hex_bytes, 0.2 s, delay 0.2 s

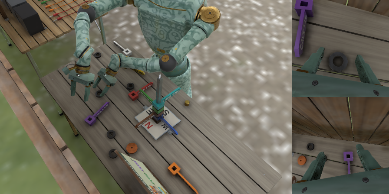R -317 926 674, -20 83 -53, -87 9 48, 68. L -281 1121 856, -57 67 -47, -64 0 77, 68. Base. Camera 1871, -1 81 58, 100 1 0

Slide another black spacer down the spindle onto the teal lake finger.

80080080080080080061B7EE7FF80D800800800BE0800800800
